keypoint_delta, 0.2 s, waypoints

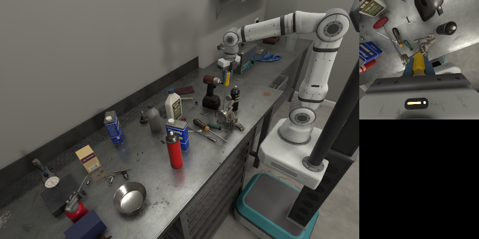R 204 541 961, -4 100 5, 86 1 50, 25. Base. Camera 853, -6 64 77, 100 10 0

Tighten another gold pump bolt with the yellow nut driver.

R501500500504499524496502477
